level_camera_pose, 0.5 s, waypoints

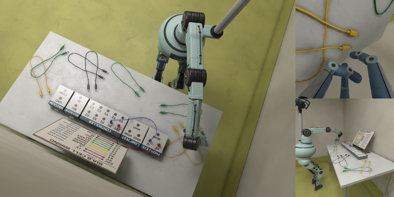R 507 1486 219, 52 83 21, 78 -56 28, 34, tips 0 29 102, 20 12 146, -20 11 147. Base. Camera 1531, 11 95 30, 99 -11 0
R627871305552583521578444528034t500500500i500500500m500500500 B500500500

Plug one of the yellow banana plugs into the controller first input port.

R628872308542586528574450545034m500501500
